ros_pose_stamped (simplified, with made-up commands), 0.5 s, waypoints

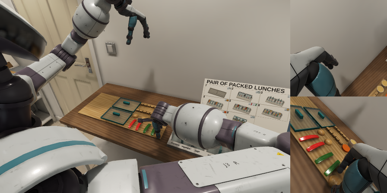R 578 3 43, -2 -3 -100, 78 63 -3, 22, tips 21 29 153, 23 87 155, 8 55 93. L 720 240 488, 0 0 -100, -100 0 0, 119, tips 22 14 152, 30 -130 154, 6 -130 154. Base. Camera 88 -388 716, 59 57 -57, 66 -75 -6
right_pose: {position: {x: 0.5783, y: 0.0025, z: 0.0434}, orientation: {x: -0.431, y: -0.902, z: 0.016, w: 0.005}}
right_gripper: {position: 0.0216}
right_thumb: {thumb_x: 0.0212, thumb_y: 0.0291, thumb_z: 0.1534}
right_index: {index_x: 0.0227, index_y: 0.0875, index_z: 0.1549}
right_middle: {middle_x: 0.0084, middle_y: 0.0547, middle_z: 0.0930}
left_pose: {position: {x: 0.7198, y: 0.2404, z: 0.4876}, orientation: {x: -0.707, y: 0.707, z: 0.001, w: 0.000}}
left_gripper: {position: 0.1190}
left_thumb: {thumb_x: 0.0215, thumb_y: 0.0136, thumb_z: 0.1519}
left_index: {index_x: 0.0299, index_y: -0.1296, index_z: 0.1536}
left_middle: {middle_x: 0.0058, middle_y: -0.1301, middle_z: 0.1545}
base: {forward: 0.0000, left: 0.0000, turn_left: 0.000}

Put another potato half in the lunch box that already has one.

right_pose: {position: {x: 0.5768, y: 0.0012, z: 0.0334}, orientation: {x: -0.430, y: -0.903, z: 0.003, w: 0.000}}
right_gripper: {position: 0.0115}
right_thumb: {thumb_x: 0.0213, thumb_y: 0.0347, thumb_z: 0.1534}
right_index: {index_x: 0.0228, index_y: 0.0818, index_z: 0.1550}
right_middle: {middle_x: 0.0080, middle_y: 0.0543, middle_z: 0.0928}
left_pose: {position: {x: 0.7191, y: 0.2397, z: 0.4879}, orientation: {x: -0.707, y: 0.707, z: 0.000, w: -0.001}}
base: {forward: -0.0001, left: -0.0003, turn_left: 0.000}
